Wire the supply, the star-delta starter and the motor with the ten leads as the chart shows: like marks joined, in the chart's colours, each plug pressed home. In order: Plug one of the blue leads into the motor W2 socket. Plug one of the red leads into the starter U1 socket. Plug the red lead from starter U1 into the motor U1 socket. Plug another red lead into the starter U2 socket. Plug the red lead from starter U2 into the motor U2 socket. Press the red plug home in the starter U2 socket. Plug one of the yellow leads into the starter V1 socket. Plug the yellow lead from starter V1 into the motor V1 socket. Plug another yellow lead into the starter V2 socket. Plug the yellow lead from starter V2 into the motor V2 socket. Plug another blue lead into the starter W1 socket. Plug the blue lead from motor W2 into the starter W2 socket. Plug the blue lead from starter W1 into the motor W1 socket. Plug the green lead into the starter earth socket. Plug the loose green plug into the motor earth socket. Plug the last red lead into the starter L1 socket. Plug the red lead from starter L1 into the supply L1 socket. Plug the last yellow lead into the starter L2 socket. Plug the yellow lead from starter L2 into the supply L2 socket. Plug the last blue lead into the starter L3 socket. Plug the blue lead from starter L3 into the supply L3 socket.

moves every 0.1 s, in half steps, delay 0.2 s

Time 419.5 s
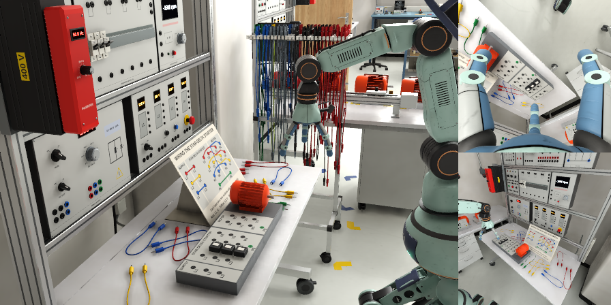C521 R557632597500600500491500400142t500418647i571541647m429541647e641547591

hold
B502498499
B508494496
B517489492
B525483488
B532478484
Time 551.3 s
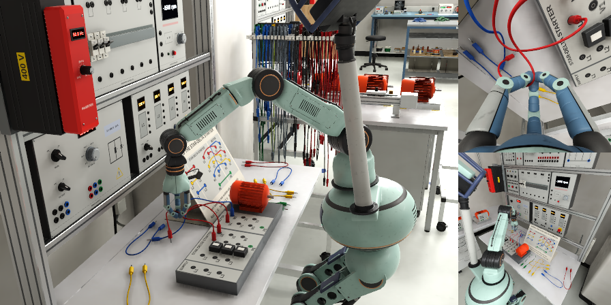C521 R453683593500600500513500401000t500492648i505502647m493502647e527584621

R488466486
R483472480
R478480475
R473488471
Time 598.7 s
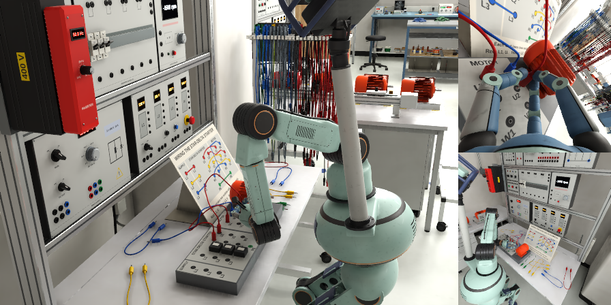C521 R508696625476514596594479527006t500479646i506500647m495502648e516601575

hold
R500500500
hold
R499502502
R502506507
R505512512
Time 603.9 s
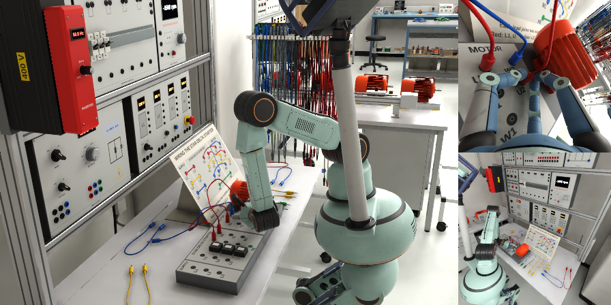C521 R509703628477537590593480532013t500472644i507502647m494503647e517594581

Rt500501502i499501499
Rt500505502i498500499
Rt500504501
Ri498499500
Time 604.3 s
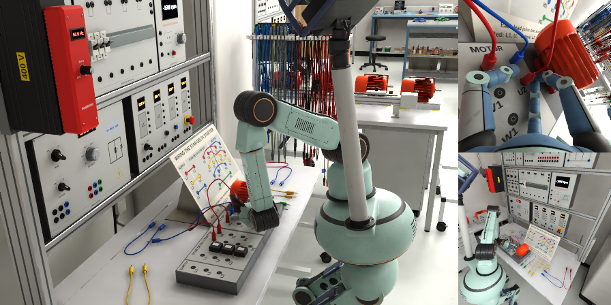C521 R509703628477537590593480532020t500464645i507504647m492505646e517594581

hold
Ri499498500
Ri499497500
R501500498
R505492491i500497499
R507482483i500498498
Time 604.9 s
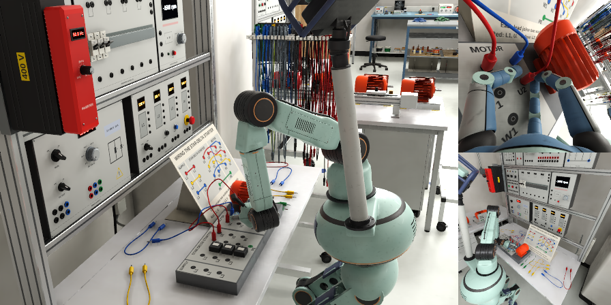C521 R509703628477537590593480532017t500468646i507504647m491505646e517594581

R507468475i500499498
R507456471i500501499
R507444469t500499501i500502501
R508434467t500498501
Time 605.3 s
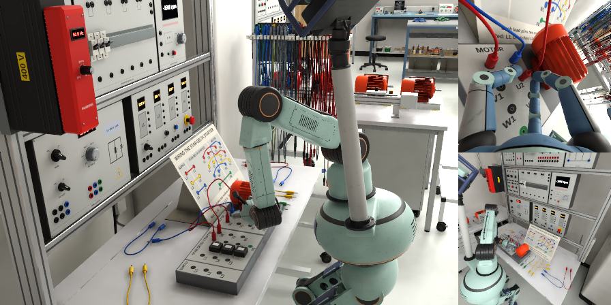C521 R511696623477538590593480532017t500468646i507502645m491505646e522587579

R508428467
R509434471
R505460483
hold
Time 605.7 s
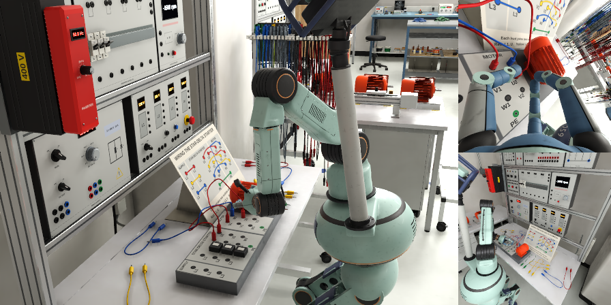C521 R512683616477538590593480532018t500467647i507504647m491505646e531577580

R498500499
hold
hold
B494495500
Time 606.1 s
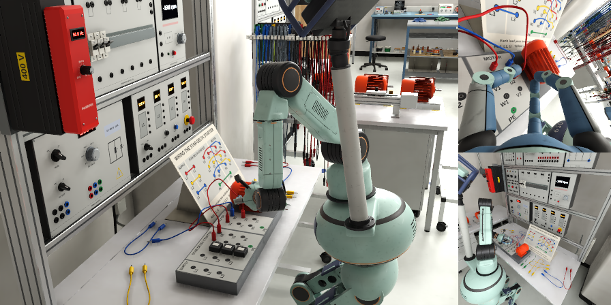C521 R513680615477538590593480532018t500467647i507504647m491505646e534573581

B485488500
R506498502 B475481500
B467475500
B462470500
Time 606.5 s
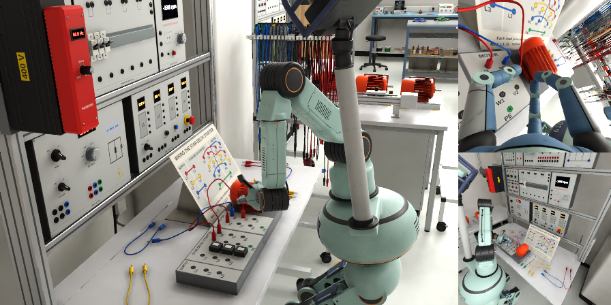C521 R517680616478537590593480532018t500466647i507504647m491505646e537573582

B461469500
B462470500
B467474500
B475481501
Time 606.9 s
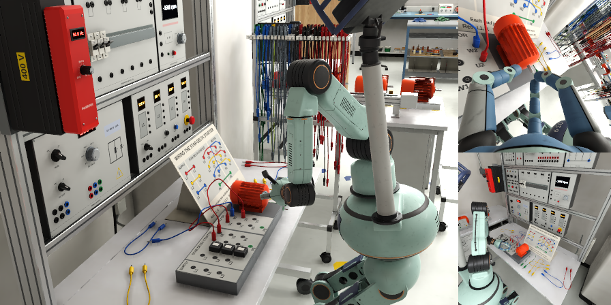C521 R538680623477537590593480532018t500466647i507504647m491505646e556573588

B485488501
B495496500
hold
hold
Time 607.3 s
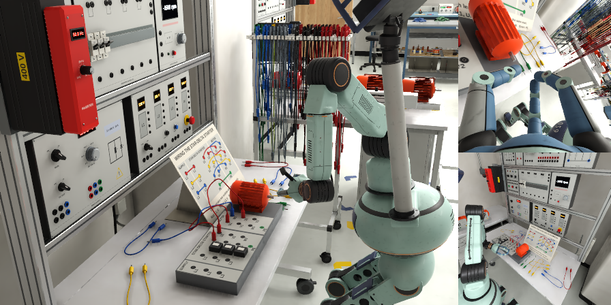C521 R550680627477537590593480532018t500466647i507504647m491505646e571573593

hold
hold
hold
hold
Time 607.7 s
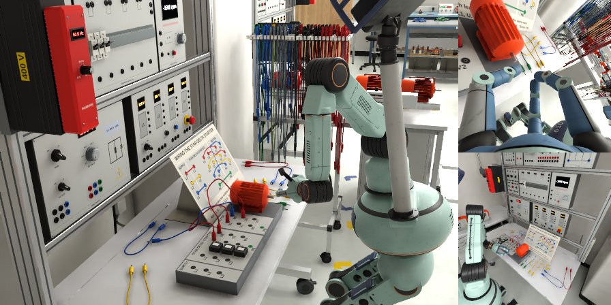C521 R549680627477537590593480532018t500466647i507504647m491505646e570573593

R477502493501484498500
R450504485501466498500
R424508473501448496500
R403512461503434497500
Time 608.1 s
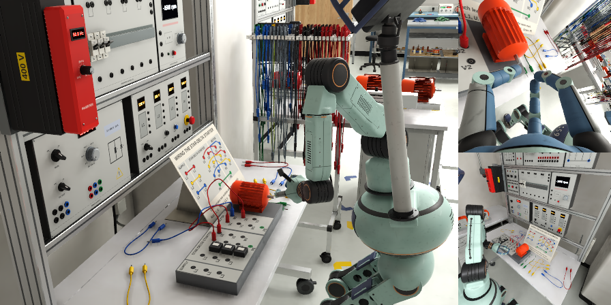C521 R545680626470537588590479539018t500466647i507504647m491505646e570573592

R397516453501428498500
R396520450498428499500
R396522450498430501500
R396528450494432505500
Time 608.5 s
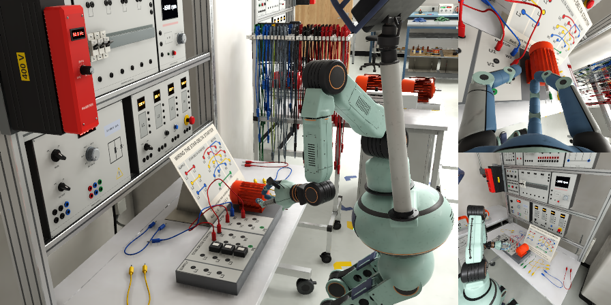C521 R524683616434537565561477575018t500466647i507504647m491505646e569575593

R397538459491438503500
R402546471491446503500
R425544486493466502500
R454534499
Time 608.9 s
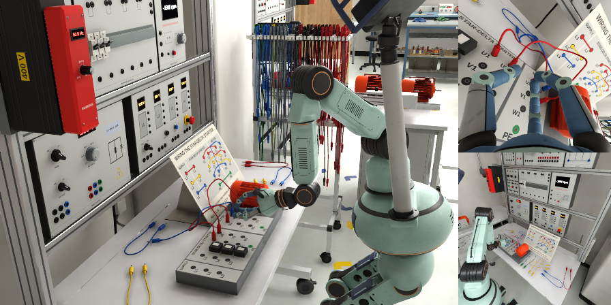C521 R498692604410538523517482597018t500466647i507504647m491505646e557582603

R479520502
hold
hold
hold
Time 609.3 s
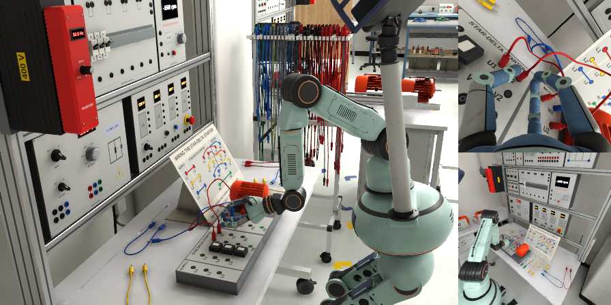C521 R492696604409538518512483598018t500466647i507504647m491505646e553587605

R494504500
R489510501
R489510503
R489510503
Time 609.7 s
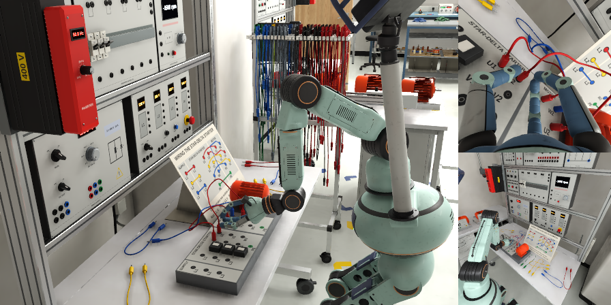C521 R491697604409538518512484598018t500466647i507504647m491505646e552588605

R487510500
R487510500
R487510500
R489510501
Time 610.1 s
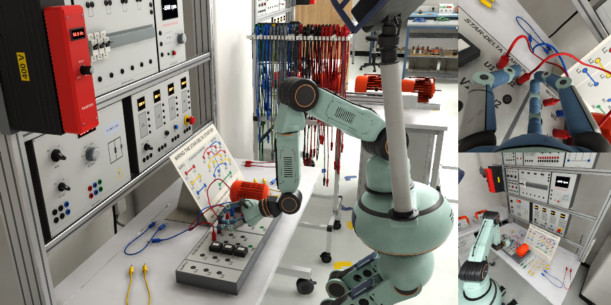C521 R488700604409538518512483598018t500466647i507504647m491505646e551590605

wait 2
R500500500
hold
Rt500506500i497498500m504497500
hold
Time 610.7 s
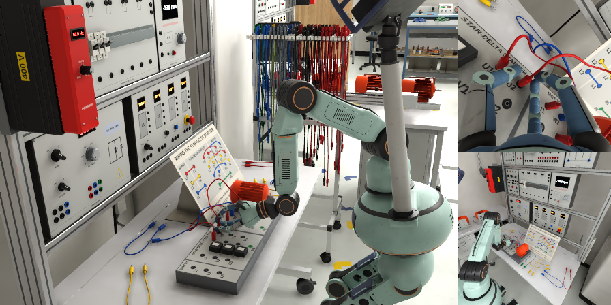C521 R487701604409538518512484598018t500466647i507504647m491505646e550592606

Rt500506500
R500502500t500506500m504498500
R501504498t500506500i497500499
R500506500t500506500
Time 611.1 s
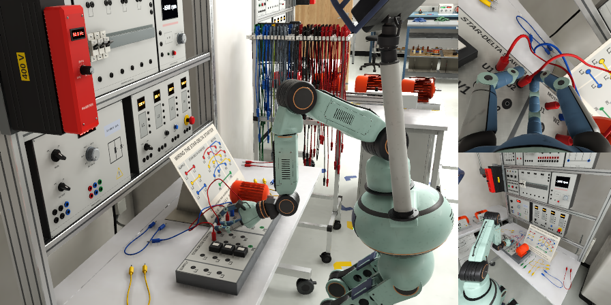C521 R487701604409538518512484598012t500473647i506502648m493503647e550592606

R498506499t500506500m502499499
R498508499t500501499i496499498m505497497
R500510500t500512494i482491488m519489487
R502512501t500523487i469484474m531482473
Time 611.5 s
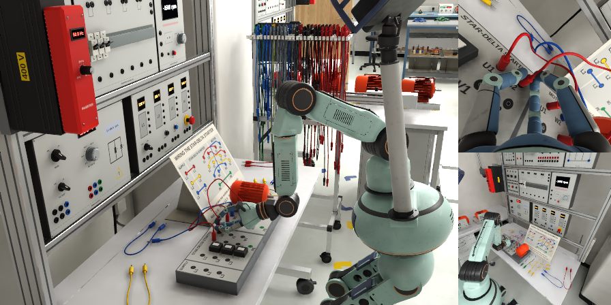C521 R486702604409538518512484598008t500479647i507502648m494504648e549593605

R502512501t500530482i461480461m537478461
Rt500528483m535479462
Ri462482462m535479463
R504508501
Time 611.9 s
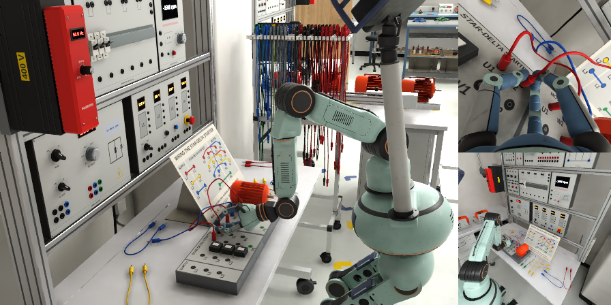C521 R486703604409537517512484598003t500482645i507500647m497502646e549594605

hold
Ri462484463
R512510503i463489466m526478468
hold
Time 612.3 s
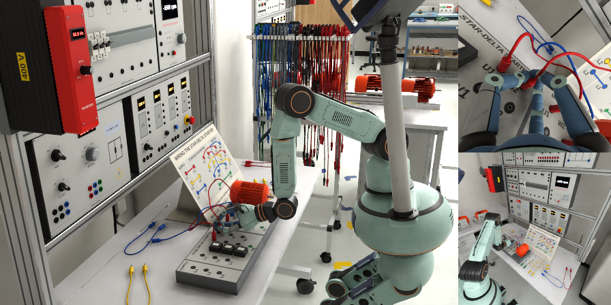C521 R485703604409537517512484598007t500485643i506492644m508505642e548595605

hold
Rt500500501i489504497m499491499
R512506502t500512495i475497485m512483487
R512500502t500523487i464490469m523477471
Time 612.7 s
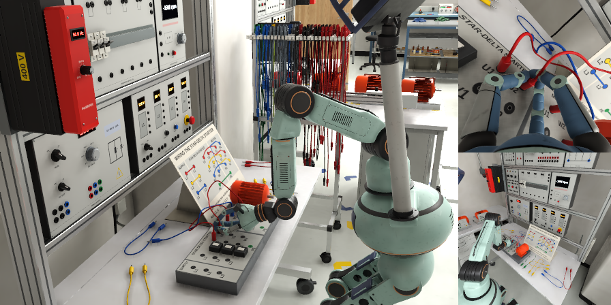C521 R485704604409537517512485598007t500484644i506493645m507505643e548595605

Rt500527483i461488464m526475466
Rm526476467
hold
Rt500504499i486503495m501490497
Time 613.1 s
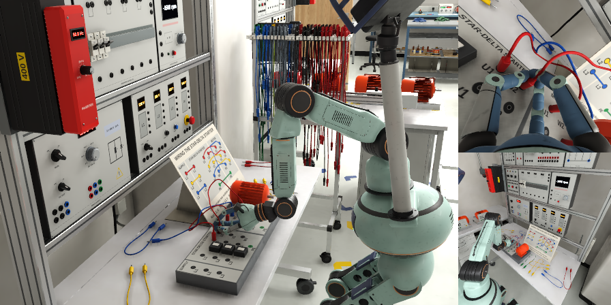C521 R485703604409537518512484598008t500484645i506492645m509505643e549594605

Rt500515492i473496482m513482484
Rt500525484i463490466m524476469
Rt500528482i461489463m526475466
Rt500527483i462489464
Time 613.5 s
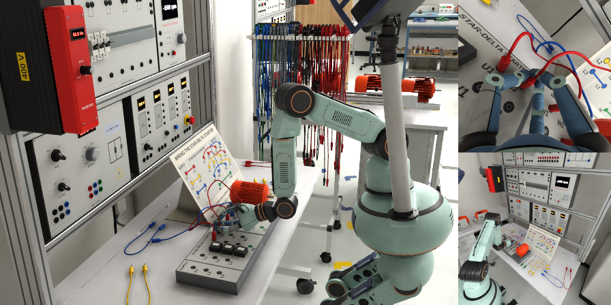C521 R485703604409537518512484598009t500484645i506492645m509505643e549594605

Ri462489465
Rm524476468
hold
Rt500494500i489505495m498490496
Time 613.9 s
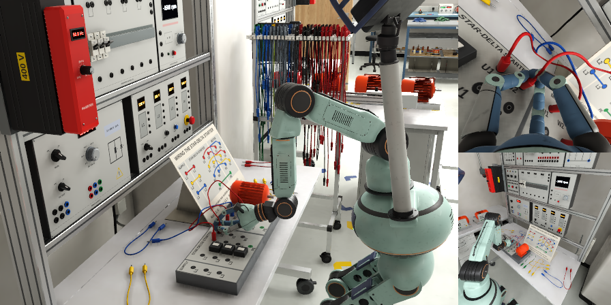C521 R485703604409537518512484598009t500484645i506492645m510505643e549594605

Rt500482502i501512502m487496502
Rm487496502
Rt500487502i499517501m486499503
Ri497509499
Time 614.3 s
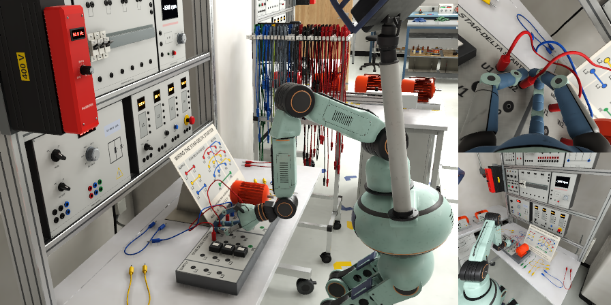C521 R486704604409538518512484598012t500474646i509495646m502505644e549594605

Rt500499500i498502499
Ri499497500m498500500
hold
hold
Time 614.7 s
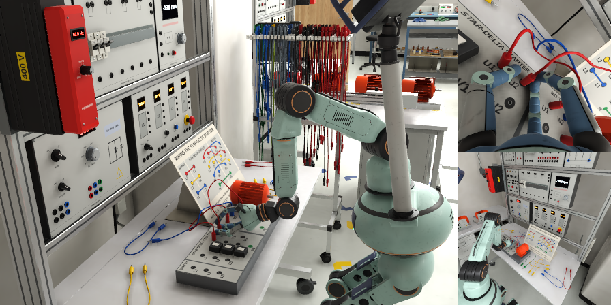C521 R487704604409538518512484598019t500466647i508506647m492505647e549594605

hold
R502494501
R504490499
R507488498
R507488498
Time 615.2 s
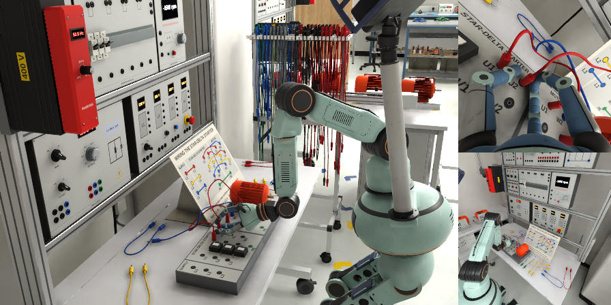C521 R487703604409538517512484598019t500466647i507505647m491505646e549594605

R502492499
R500496500
hold
hold
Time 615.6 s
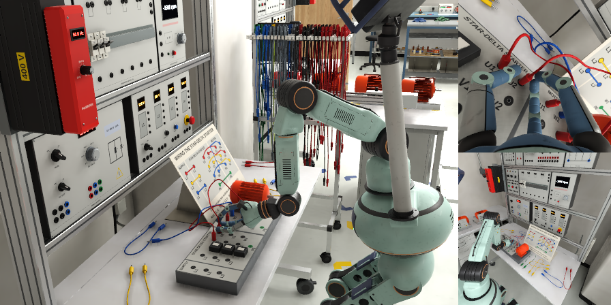C521 R488701604409538517512484598019t500466647i507504647m491505646e550592605

hold
R499496502
R501492504
R501494502
hold
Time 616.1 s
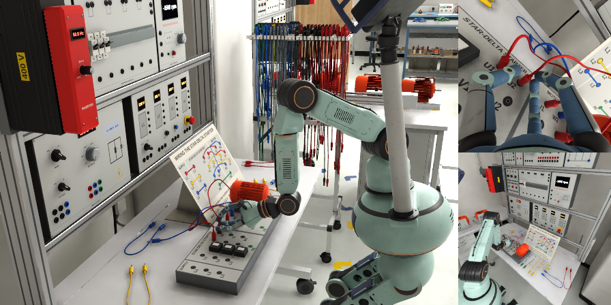C521 R488700604409538518512484598019t500466647i507504647m491505646e551591606

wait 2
Rt500505500i496498499m504498500
hold
Rt500505500m505498500
R500504500t500505500
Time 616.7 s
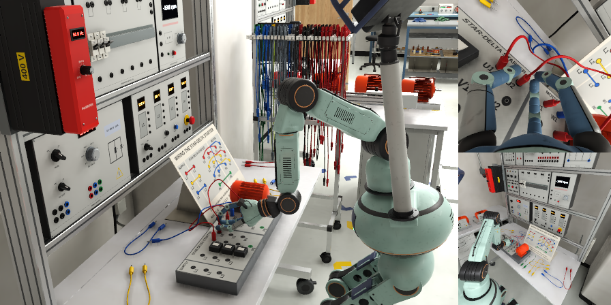C521 R488699604409538518512484598018t500467647i507504647m492504647e551590606

R500506500t500505500
R498506499t500505500i497499499
R498506499t500505500m503499499
R500508500t500505500
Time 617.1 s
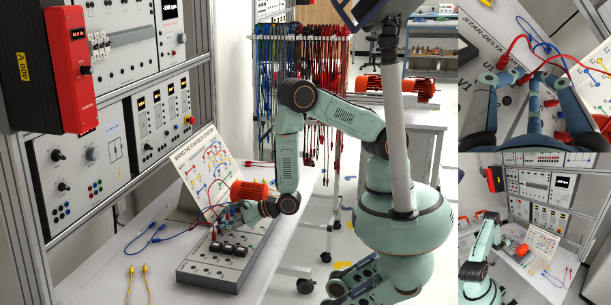C521 R488700604409538518512484598011t500475647i506503648m493503648e550591605

R500510500t500505498i490495495m510495495
R499510502t500513494i480489486m520489486
Rt500521488i471484475m529484475
Rt500527484i465482466m534481466
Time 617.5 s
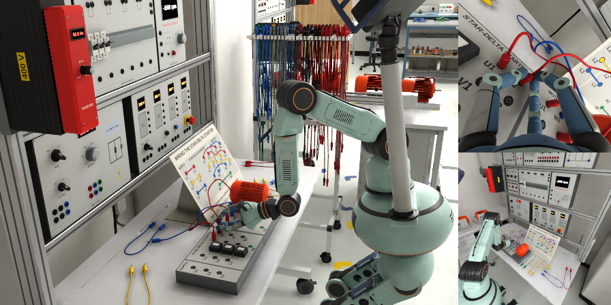C521 R488702604409538517512484598008t500478647i506503648m494503648e550593605

Rt500529482i462481462m536479462
R502504501m536480463
hold
R502506501
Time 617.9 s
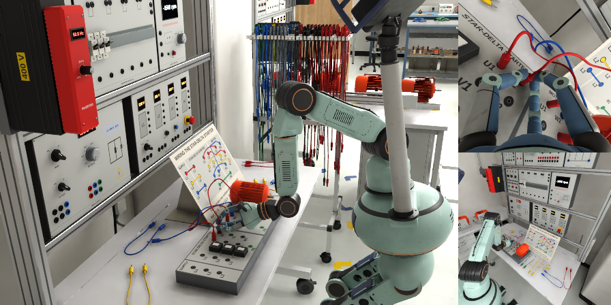C521 R487702604409537517512484598004t500480645i506500647m496502646e549593605

R501510502
R501512502t500528484
hold
hold
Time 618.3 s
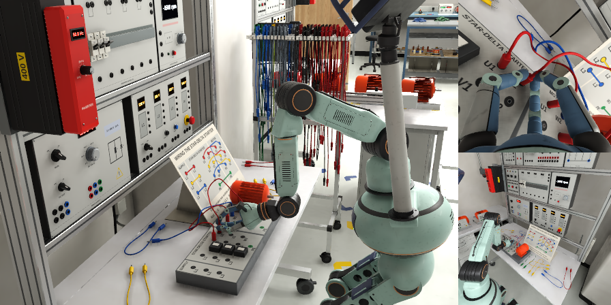C521 R487702604409537517512484598004t500480645i506501647m497503646e549594605

hold
R504504501
R502500501
R501500502
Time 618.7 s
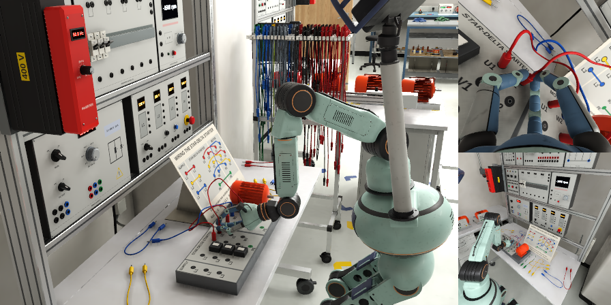C521 R487703604409537517512484598004t500481645i506501647m497503646e549594605

hold
hold
Rt500510494i476489482m522487481
Rt500484499i501504500m495502500
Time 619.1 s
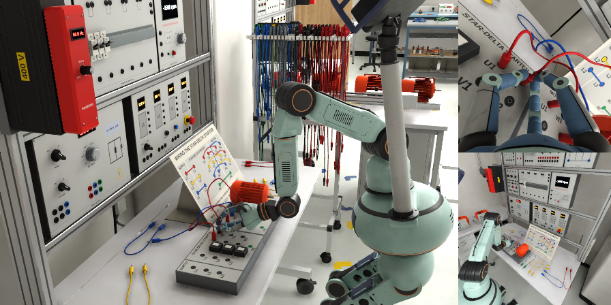C521 R487703604409537517512484598004t500480645i506500647m496502646e549593605

Rt500486498
Rt500486498
Rt500492501i500502500
Rt500498503m500501500
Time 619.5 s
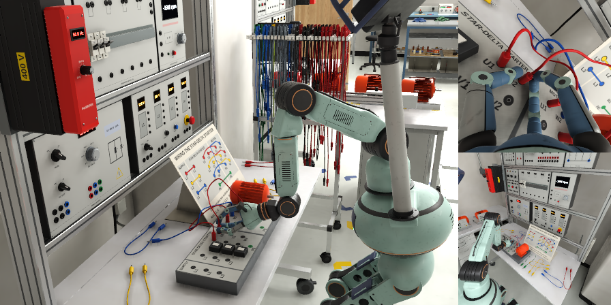C521 R488703604409538518512484598018t500466643i507503647m492504646e549593605

Rt500502503
hold
Rt500502501
hold
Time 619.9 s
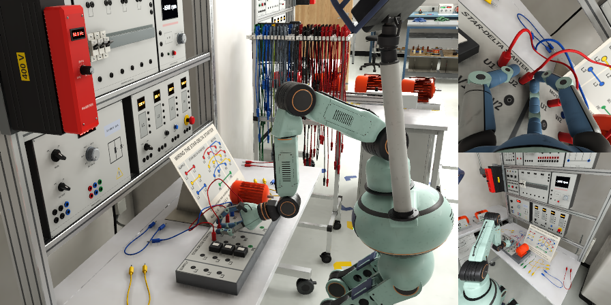C521 R488703604409538518512484598019t500466646i507504647m492505647e549593605

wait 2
R509492498
R519482499
R528466498
R529456494
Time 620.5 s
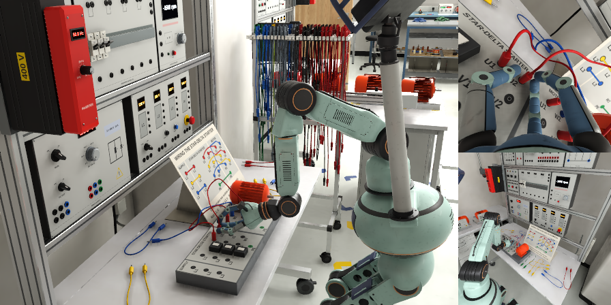C521 R489702604409538517512484598019t500466647i507504647m492505647e550593605

R526452495498500499500
R521454500495498496500
R523456507478496483500
R528456512460494467500
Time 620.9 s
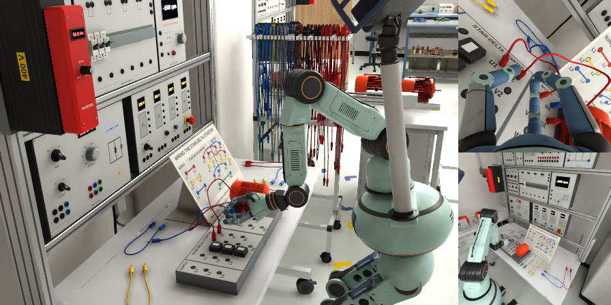C521 R495692603409538517511485598019t500466647i507504647m492505647e555584605

R536454519454492457500
R541454523458492452500
R543456523469494451500
R543458523478496448500
